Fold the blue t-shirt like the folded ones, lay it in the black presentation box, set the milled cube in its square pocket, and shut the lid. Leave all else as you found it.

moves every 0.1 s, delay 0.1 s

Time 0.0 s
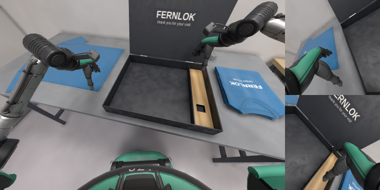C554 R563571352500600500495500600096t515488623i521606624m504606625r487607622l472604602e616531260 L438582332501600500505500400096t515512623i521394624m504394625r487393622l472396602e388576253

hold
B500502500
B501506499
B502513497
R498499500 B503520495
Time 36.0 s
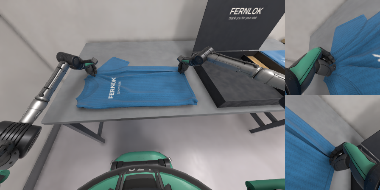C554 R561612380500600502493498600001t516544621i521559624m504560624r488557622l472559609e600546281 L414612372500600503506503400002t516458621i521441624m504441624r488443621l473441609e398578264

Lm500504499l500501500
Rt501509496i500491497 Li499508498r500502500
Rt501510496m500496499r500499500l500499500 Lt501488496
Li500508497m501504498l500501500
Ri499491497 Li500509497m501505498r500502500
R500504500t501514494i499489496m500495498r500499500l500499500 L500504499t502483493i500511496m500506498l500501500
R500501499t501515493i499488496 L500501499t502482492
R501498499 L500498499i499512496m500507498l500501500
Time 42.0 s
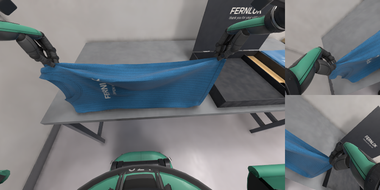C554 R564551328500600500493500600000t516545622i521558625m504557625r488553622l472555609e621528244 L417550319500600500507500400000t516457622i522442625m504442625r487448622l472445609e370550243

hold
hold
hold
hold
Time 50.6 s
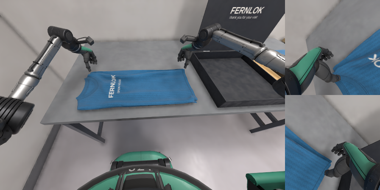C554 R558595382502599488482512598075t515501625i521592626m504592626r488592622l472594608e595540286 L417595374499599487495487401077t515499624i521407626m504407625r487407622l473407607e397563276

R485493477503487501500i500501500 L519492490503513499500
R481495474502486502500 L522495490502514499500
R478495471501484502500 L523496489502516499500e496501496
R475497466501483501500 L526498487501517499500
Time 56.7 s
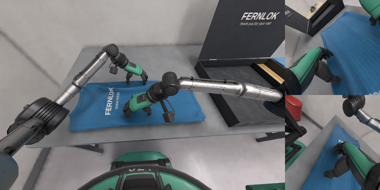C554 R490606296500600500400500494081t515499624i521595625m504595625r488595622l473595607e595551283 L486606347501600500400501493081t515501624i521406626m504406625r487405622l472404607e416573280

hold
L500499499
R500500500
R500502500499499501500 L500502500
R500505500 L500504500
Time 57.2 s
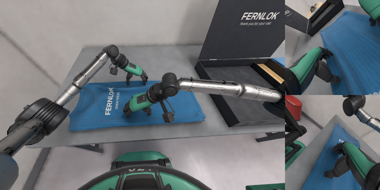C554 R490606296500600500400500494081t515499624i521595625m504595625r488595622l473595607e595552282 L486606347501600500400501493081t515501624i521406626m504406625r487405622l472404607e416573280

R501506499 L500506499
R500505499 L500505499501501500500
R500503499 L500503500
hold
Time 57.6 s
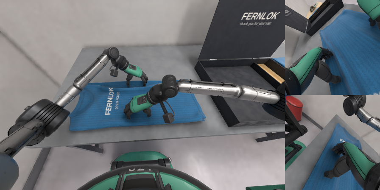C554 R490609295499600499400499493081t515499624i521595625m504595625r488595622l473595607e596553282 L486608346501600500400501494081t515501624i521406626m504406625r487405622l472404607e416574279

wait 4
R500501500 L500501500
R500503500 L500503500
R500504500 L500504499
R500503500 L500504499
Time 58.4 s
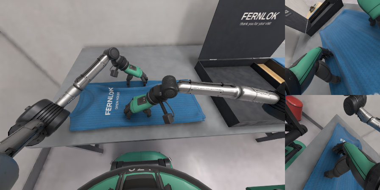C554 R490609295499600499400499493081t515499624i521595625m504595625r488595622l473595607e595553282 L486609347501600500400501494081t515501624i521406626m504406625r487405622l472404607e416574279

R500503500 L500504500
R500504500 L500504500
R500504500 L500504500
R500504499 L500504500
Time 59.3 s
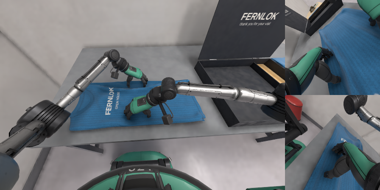C554 R489611296499600500400499493081t515498624i521595625m504594625r488595622l473595607e595554282 L486611347501600501400501494081t515502624i521405625m504406625r487405622l472404607e416575279

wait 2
Lm500498501
Rt500504500i500497500m500497500r500498500l500498501 Lt500496500i500504500m500502500r500502500l500502501
Rt500506501m500498501r500494500l500495502 Lt500493501i500505501m500501500r500507500l500506502
Rt501518501i500491501m500495500r500493500 Lt500483501i500510501m500504500r500508500l500506502
R501503500t501530499i500485501m500492500l500496501 Lt501473500i500515501m500508500l500505502
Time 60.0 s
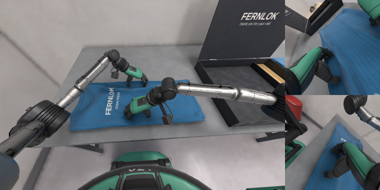C554 R489611296499600500400499493079t515499624i521593625m504594625r488593622l473593608e595554282 L487611347501600501400501494079t515501624i521407625m504406625r487407622l472406608e416575279

Rt502530498i500485500m500491500r500496500 Lt501473499i500515500
Rt502526496i500486499m500491500r500495500l500496500 Lt502474496i500515499m500509499r500505500l500505500
Rt501516496i500487498m500488499r500490500l500491500 Li500514498m500511499r500510500l500510500
Rt500505498m500488499r500486500l500487500 Lt501492498m500511500r500514500l500513500
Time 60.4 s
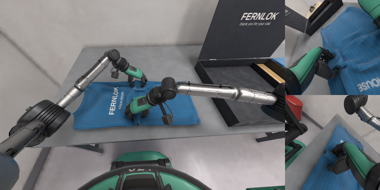C554 R489611296499600500400499493038t516528623i521579626m504584625r488587622l473588609e595554282 L487611347501600501400501494041t515475624i521422626m504416625r487414622l472413610e417575279

Rt500499500m500491500r499487500l499490501 Lt499500500r500512500
Rt500493502i500499500m500497501r499494500l500495500 Lt499506501i500501500m500502500r500505500
Rt499487503i500505501m500503501r500502500l500502500 Lt499512502i500495501m500498501r500497500l500498500
Rt499484503i500508501m500505501r500507500l500506500 L498503500t499516502i500491501m500495501r500493500l500494500
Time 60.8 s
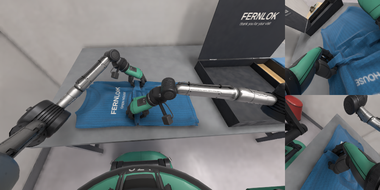C554 R489611295498600500400498493024t516532622i521570624m504573624r487572622l472575610e595554282 L487611347501600501400501494025t516469622i521430624m504426624r487428622l472425610e417575279

Rt499485502i500508501m500506501 Lt499515502i500491501
Rt499486501i500507501m500505501l500503500 Lt500513501i500492501m500496501
Rt500488501 Lt500510501i500494501
Rt500490500i500504500 Lm499498500
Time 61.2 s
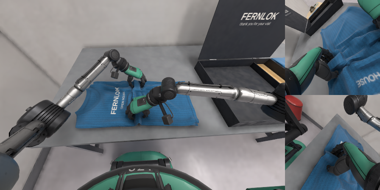C554 R489611296499600500400499493044t515519624i521578625m504578625r487579622l472581610e595554282 L487611347501600501400501494046t515483624i521422625m504422625r487421622l472419610e416575279

Rt500500501i500498500m500498501r500497500l500499500 Lt500498500i500501500m499502500r500503500l500501500
Rt501506500m500499500r500495500l500494500 Lt501493500i500503500r500506500l500505500
Rt501518498i500491499m500496499r500495500 Lt501481497i500509499m500505499
Rt502528494i500487498m500494498 L500505500t502472494i500514498m501507498
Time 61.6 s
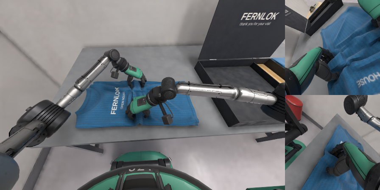C554 R489611296499600500400499493049t515514625i521578626m504578626r487577622l472579610e595554282 L487611347501600501400501494049t515486624i521421626m504422625r487424622l472421610e416575279

R501503500t503530492i500485497m500492498r500497500l500497500 Lt502472492i500515497m501509498r500503499l500504500
Rt502521493i500487497m500492499r500495500l500495500 Lt502480494i500513497m500509499r500505499l500506500
R500502500t501510497m500493500r500494500l500494500 Lt501491498m500507500r500506500l500507500
R500503500t500500502i500495500r500494500l500494500 Lt500499501i500505500r500506500l500506499
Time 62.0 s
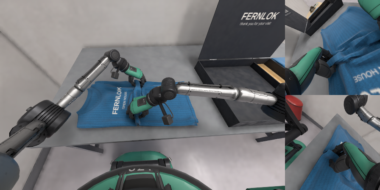C554 R490611295499600499400499493009t517543618i521565623m504570623r487572622l472573610e595554282 L487611347501600501400501494011t517458619i521434623m504432623r487429621l472427610e417575279

Rt499496503i500498501m500498501r500495500l500495500 L498504499t499503502i500503501r500505500l500505499
R501503500t499494503r500495500l500496500 Lt499505502i500502501m500501501r500504500l500504500
R501504501t500495502m500499501r500495500l500496500 Lt499505502r500504500l500503500
Rt500495502i500500501 L499505500t499505502i500501500
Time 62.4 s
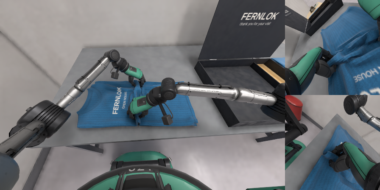C554 R489611295498600500400498493010t516539621i521563624m504566624r487565622l472567610e595554282 L487611347501600501400501494012t516462621i521436624m504434624r487436621l472434609e416575279

Rt500495502l500498500 Li500500501l500502500
Rt499494502i500502501r500500499l501500500 Lt500504501r500499500l500499500
Ri500500501m500500501r500501500 Lt499503502m500501501
R502504501t500498501m500501501r500498500l500499500 Lt500500501i500501500m500500501r500501500l500501500
Rt500506498i500496499m500499500l500498500 Lt501489497i500506498m500503499r500502500
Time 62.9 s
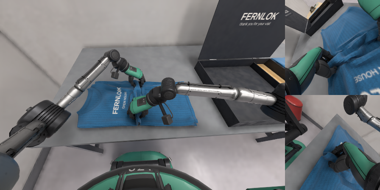C554 R489611296498600500400498493013t516535623i521562625m504565624r487563622l473564610e595554282 L487611347501600501400502494016t515467624i521436625m504435625r487437621l472435609e417575279

Rt501514495i500492497m500496499 L498505500t502480493i500511497m500506498r500503500l500503500
R501503500t501516495i499490497r500498500l500498500 Lt502480492i500512496m500506498l500502500
R501503500t502519492i499489496m500495499 Lt502481491i499512496m500505498r500502500
Rt502519492i499488496 Lt502480491i499512496m500505498l500502500
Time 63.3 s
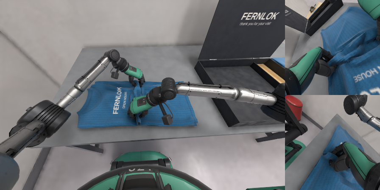C554 R489611295499600499400498493006t515540622i521560625m504563624r487560622l472562610e595554282 L487611347501600501400501494007t516460622i521439624m504438624r487440622l472438609e417575279

Rt503519492i500487496m500495499r500498500l500499500
R501504501 Li500513496r500501500
Rt503520491i500486495l500498500 Lm500506498
Rm500495499r500498499 L499505500t502480491i499513496r500501500
Ri499486495
Li499513496r500501500l500501500
Rr501498500l500499500
Rt503521490i499485495m501495498
Lt502479491i499514496
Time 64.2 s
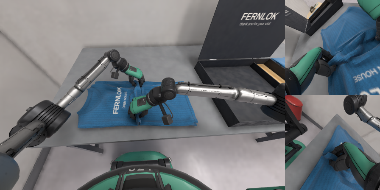C554 R489611296498600500400498493004t516541622i521560625m504560624r488558622l472558610e595554282 L487611347501600501400501494006t516460622i521439625m504439624r487442622l472441609e417575279

hold
Lm501506498r500501500
R501501500 L498502500t502478490i500514495m501507498l500501500
R502496500 L498497501
R501491500 L499492501r500501500
R501486499500500500500t502522490 L500487501i499515495
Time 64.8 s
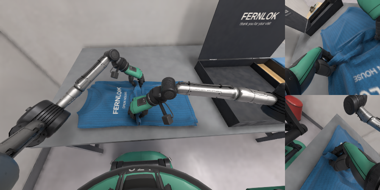C554 R490611295499600499400499493004t516541622i522560625m505560624r488558622l472558610e595554282 L486610347501600500400501494006t516460623i521439625m504440624r487443622l472442609e416575279

R500484499 L500484501500499500500r500501500
R500483499l500499500 L499483501t502477490
R500482500m500494498r500498499 L499482501499500499500m500507498r500501500l501501500
R500481500500500501500 L500481501
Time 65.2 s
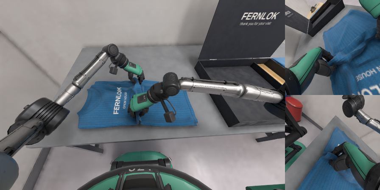C554 R490604295499600499400499493004t516541622i522560625m505560624r488558622l472558610e596552282 L486605347501600500400501493006t516460623i522440625m504440624r487444622l472442609e416573280

R500480500i498484494 L500480501r500501500
R501479499r500498500 L500479501t502476489i498516494r500501500l500501500
R501478500 L500478501m500507497
R500478500500500501500 L500477501500500499500i499516494
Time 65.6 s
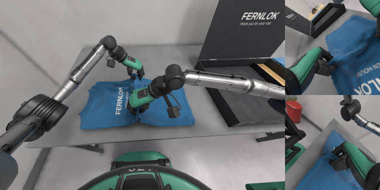C554 R490596295498600500400498493004t515541622i520560625m504560624r488557622l472557609e597549282 L486596348502600500400502494005t516460623i521439625m504440625r487445622l473443609e416570282

R500477500 L500477501500500498500
R500476500500500502500e502489501 L499476501500500498500
R500475500499500503500 L499475501500500498500
R500474500499500503500 L500474501500500497500
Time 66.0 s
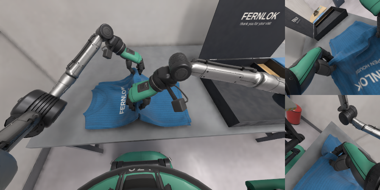C555 R490587295496600500400496493004t515541622i520560625m504560624r488557622l472557609e598545283 L486587348504600500400504494005t516460623i521439625m504440625r487445622l473444609e416567284

R501473501500500503500 L500474501500500497500
R501473501500500503500 L500473501500500497500
R500473501 L500473501500500497500
R500472501499500502500 L500473502500500497500
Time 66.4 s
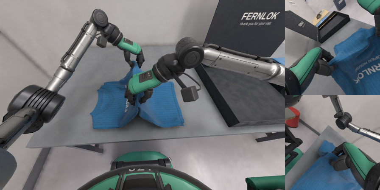C554 R490576296491600499401491493004t515541622i520560625m504560624r488557622l472557610e599542282 L486576349508600500401508494005t516460623i521439625m504440625r487445622l473444609e416563286

R500472502499500503500 L500472502500500497500
R500472502500500504500 L500472501500500497500
R500472502500500503500e501489501 L500472501500500497500
R500472502500500503500 L499472502500500497500
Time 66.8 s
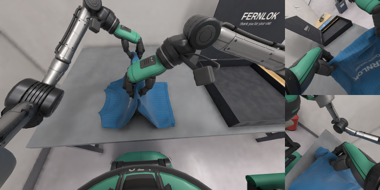C555 R490564296487599499401487493004t515541622i520560625m504560624r488557622l472557610e599539283 L486564349512599500401512494005t516460623i521439626m504440625r487445622l473444609e417559289

R500472502500500503500 L499471502501500497500
R500472501499500503500 L499472502500499497500
R500472501499500503500 L500472501500500497500
R500473502500500503500 L500473502500500497500
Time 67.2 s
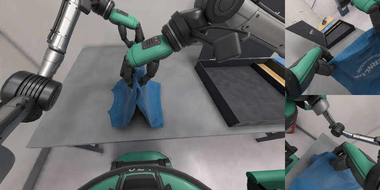C555 R490552297483599499402483494004t515541622i520560625m504560624r488557622l472557609e599535283 L486553350517599500402517493005t516460623i521439626m504440625r487445622l473444609e418554291

R500473502500500503500 L500473502501500497500
R500474502500500503500 L500473502501500497500
R500475502500500503500e499491501 L499474502500500497500m501508497
R500475502500500504500 L499475502500500496500i499517494
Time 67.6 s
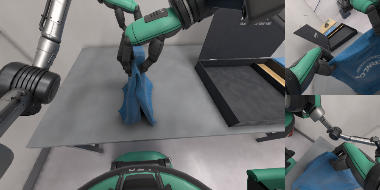C555 R490541298479598498402479494004t515541622i520560625m504560624r488557622l472557610e598532284 L486541351521598501402521494005t516460623i521439626m504440625r487445622l473444609e420548293

R500475502499500503500 L500475502r500501500
R500476502499500503500 L500477502500500497500
R500477502500500503500 L499477502500500497500l500501500
R500479502500500503500 L499478502500500497500
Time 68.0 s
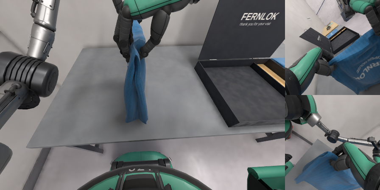C554 R489531299474597498404474494004t515541622i520560625m504560624r488557622l472557610e597529285 L486532352525597501403525494005t516460623i521439626m504440625r487446622l473444609e422543295

R500479502500500503500 L500479502501500497500
R500480502 L500480502
R500481501500500502500 L500481502500500498500e498484501
R500482501500500502500e498492501 L500482502500500498500e495482500
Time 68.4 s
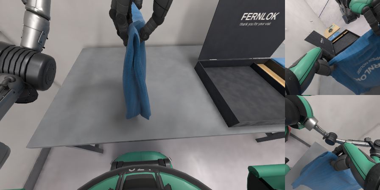C554 R489523300471596498405471494004t515542622i520560625m504560625r488557622l472557610e595527287 L486523353529596501404529494005t516460623i521439626m504440625r487446622l473444609e423537296

R500484502500500502500 L499484502500499498500e496485500
R500484502500500502500 L499483501501500498500
R500487501500500502500 L500485501501500498500
R501487501500500502500 L500487502500500498500
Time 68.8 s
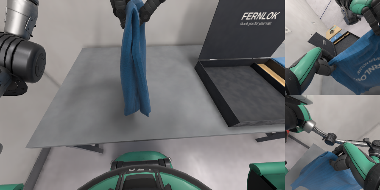C555 R489515301468595498405468494004t515542622i520561626m504560625r488557622l472557610e594524287 L486516354531595502405531494005t516459623i521439626m504440625r487446622l473445609e422530296

R500491501 L500491501
R500495500
hold
hold
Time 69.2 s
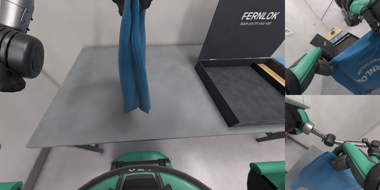C555 R489512302467594498406466494004t515542622i520561626m504560625r488557622l472557610e593523288 L486512355533594502406533494005t516459623i521439626m504440625r487446622l473445609e424528296

hold
hold
hold
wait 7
B500498500
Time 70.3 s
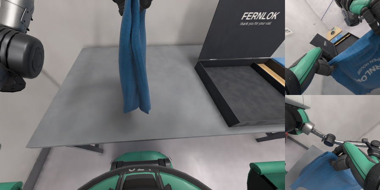C555 R489512302467594498406466494004t515542622i520561626m504560625r488557622l472557610e593523288 L486512355533594502406533493005t516459623i521439626m504440625r487446622l473445609e424528296

B500493500
B500486500
B500478501
B500471501
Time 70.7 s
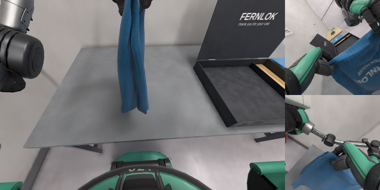C555 R489512302467594498406467494004t515542622i520561626m504560625r488557622l472557610e593523288 L486512355533594502406533493005t516459623i521439626m504440625r487446622l473445609e423528296

B501464501
B501458500
B501453501
R502500500 B500448501
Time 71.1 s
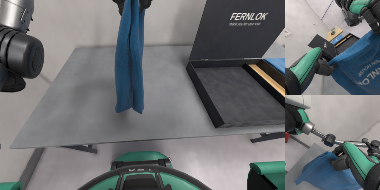C555 R489512302467594498406467494004t515542622i520561626m504560625r488557622l472557610e591523288 L486512355533594502406533493005t516459623i521439626m504440625r487446622l473445609e422528296

B501443501
B501439501
B501437501
B501435501
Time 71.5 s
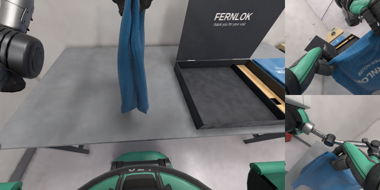C554 R489512302467594498406467494004t515542622i520561626m504560625r488557622l472557610e590523288 L486512355533594502406533494005t516459623i521439626m504440625r487446622l473445609e420528296

B501433502
B501433502
B501434501
B501435501
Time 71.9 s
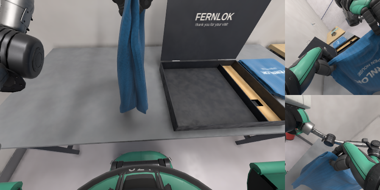C555 R489512302466594498406466494004t515542622i520561626m504560625r488557622l472557610e589523288 L486512355533594502406533494005t516459623i521439626m504440625r487446622l473445609e420528296

B501437501
B501440501
B500445501
B500449501
